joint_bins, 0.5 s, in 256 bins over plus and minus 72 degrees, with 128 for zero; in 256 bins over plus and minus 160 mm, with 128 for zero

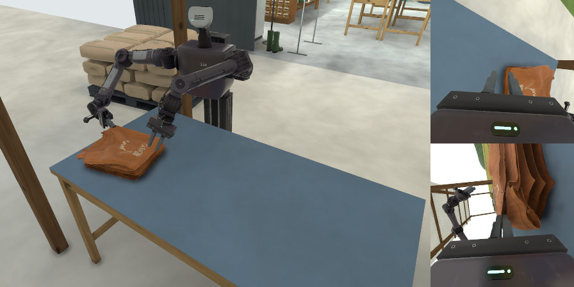R joints 70 84 -114 80 26 71 -16, 461 -378 96, 34 92 -19, -7 -18 -98, 2. L joints 119 20 -124 73 -45 27 -18, 674 63 230, 33 -33 -88, 7 -93 37, 25. Torso joints 681. Base. Camera 1504 756 962, -74 -36 -57, -43 90 -1

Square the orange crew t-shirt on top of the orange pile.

129 132 126 133 125 126 124 1 128 128 128 128 128 128 128 59 128 128 128 128
